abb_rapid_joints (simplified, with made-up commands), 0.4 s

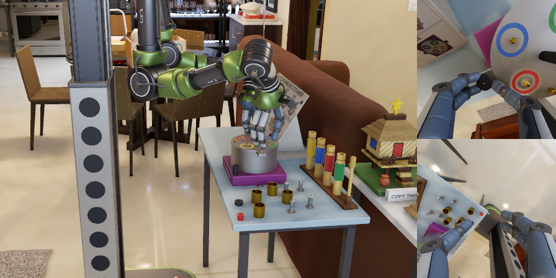R joints 37 -8 121 41 -103 111, 382 -363 1062, 0 0 -100, -71 -71 0, 50, tips 0 -34 145, 12 33 147, -12 33 147. L joints 2 0 87 34 -106 64, 428 180 908, 2 3 -100, -46 -88 -3, 15, tips 0 15 144, 12 -19 146, -12 -15 145. Torso joints 821. Base. Camera 103 -1560 1501, 9 94 -34, 100 -9 1
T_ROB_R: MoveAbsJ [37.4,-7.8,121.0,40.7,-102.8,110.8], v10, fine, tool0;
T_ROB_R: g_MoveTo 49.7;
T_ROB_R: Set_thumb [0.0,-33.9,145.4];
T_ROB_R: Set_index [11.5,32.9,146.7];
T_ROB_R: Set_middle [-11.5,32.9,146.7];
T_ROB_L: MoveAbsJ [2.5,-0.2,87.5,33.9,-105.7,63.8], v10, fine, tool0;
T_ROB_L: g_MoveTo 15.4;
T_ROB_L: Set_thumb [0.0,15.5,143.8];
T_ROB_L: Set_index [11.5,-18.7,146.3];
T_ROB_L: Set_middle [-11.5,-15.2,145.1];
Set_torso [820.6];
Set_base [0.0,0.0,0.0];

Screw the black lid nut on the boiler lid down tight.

T_ROB_R: MoveAbsJ [37.4,-7.9,121.1,40.6,-102.9,110.8], v10, fine, tool0;
T_ROB_R: g_MoveTo 49.9;
T_ROB_R: Set_thumb [0.0,-33.5,145.5];
T_ROB_R: Set_index [11.5,32.8,147.2];
T_ROB_R: Set_middle [-11.5,32.8,147.2];
T_ROB_L: MoveAbsJ [2.4,-0.3,87.7,34.2,-105.1,65.1], v10, fine, tool0;
T_ROB_L: g_MoveTo 0.6;
T_ROB_L: Set_thumb [0.0,-5.9,132.9];
T_ROB_L: Set_index [11.5,3.1,137.5];
T_ROB_L: Set_middle [-11.5,0.2,138.7];
Set_base [0.2,0.0,0.0];
